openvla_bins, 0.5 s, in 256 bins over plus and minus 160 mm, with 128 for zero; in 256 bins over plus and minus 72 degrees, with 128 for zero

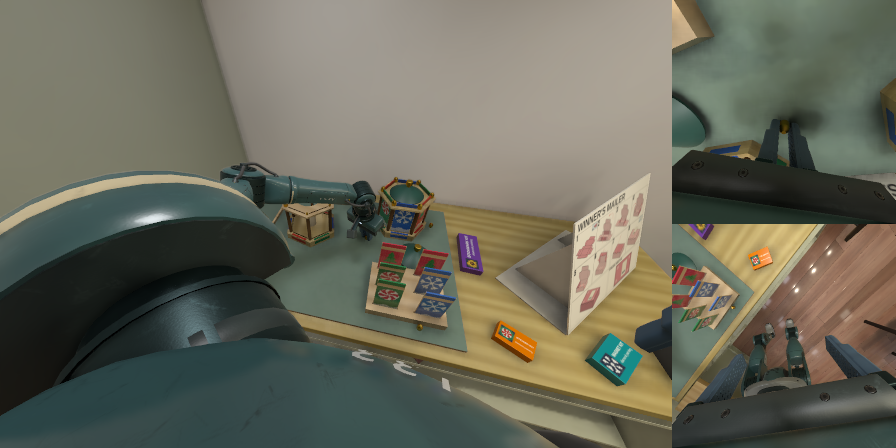R 307 124 154, 0 72 69, 67 52 -54, 110. L 107 39 778, 17 56 81, -73 -47 49, 14. Base. Head 48 44. Camera 594, 0 -72 -69

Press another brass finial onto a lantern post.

128 128 128 128 128 128 255 127 115 117 128 127 127 0 128 128 128 128 128
